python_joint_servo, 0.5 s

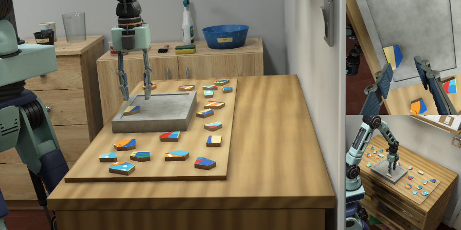R joints -23 29 1 119 -1 32 84, 414 168 107, 0 0 -100, 86 51 0, 48. Torso joints 414. Base. Camera 1460 -954 491, -61 74 -29, 78 62 -7
arm.servo_j([-0.402, 0.512, 0.013, 2.072, -0.016, 0.560, 1.462])
arm.gripper.move(0.048)
torso.move(0.414)
base.move(0.000, 0.000, 0.000)

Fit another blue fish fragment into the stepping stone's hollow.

arm.servo_j([-0.270, 0.732, 0.032, 1.639, -0.035, 0.775, 1.353])
